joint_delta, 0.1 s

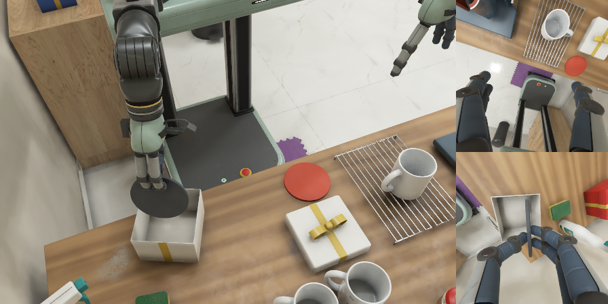R joints 12 97 122 -4 -80 14, 637 -312 219, 27 -12 -96, 86 -41 29, 1, tips 0 -14 144, 12 4 146, -12 4 146. L joints 12 105 163 0 -105 94, 597 279 300, 0 0 -100, 27 -96 0, 126, tips 0 75 145, 12 -74 147, -12 -74 147. Torso joints 658. Camera 1085 -315 838, -59 19 -79, 36 93 -4

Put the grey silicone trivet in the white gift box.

R501487501496523495499t500511496i500489495m500489495
